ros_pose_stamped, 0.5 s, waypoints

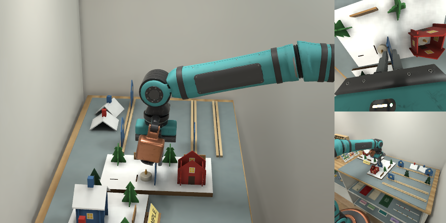R 636 -216 83, 0 0 -100, -96 26 0, 14. Base. Camera 916 1109 893, -21 -88 -44, -98 22 2
pose: {position: {x: 0.6361, y: -0.2158, z: 0.0829}, orientation: {x: -0.606, y: 0.795, z: 0.000, w: 0.002}}
gripper: {position: 0.0139}
base: {forward: 0.0000, left: 0.0000, turn_left: 0.000}

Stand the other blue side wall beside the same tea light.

pose: {position: {x: 0.5925, y: -0.2614, z: 0.1438}, orientation: {x: -0.608, y: 0.794, z: 0.000, w: 0.002}}
